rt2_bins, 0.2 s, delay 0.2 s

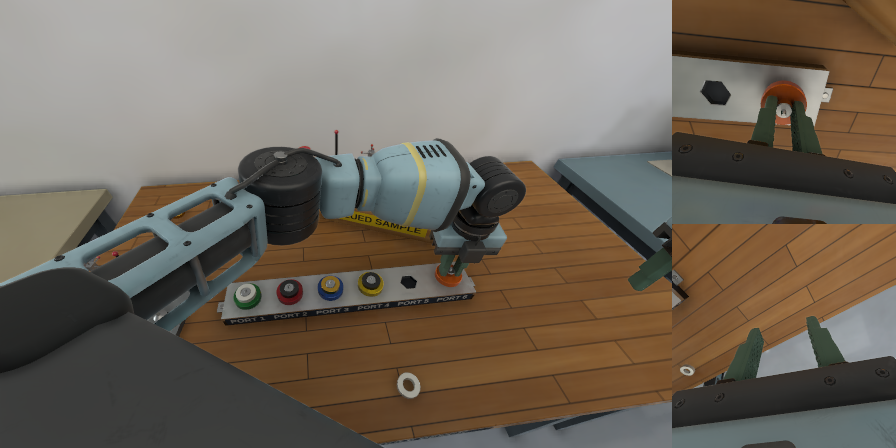R 552 -312 178, 0 -1 -100, 21 -98 1, 51. L 557 -48 58, -1 -1 -100, 39 -92 1, 17. Base. Head 24 45. Camera 161 33 518, 65 29 -71, 41 -91 0

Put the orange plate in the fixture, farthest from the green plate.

0 128 128 128 128 128 128 137 128 128 128 128 128 96 255 128 128 128 128 128
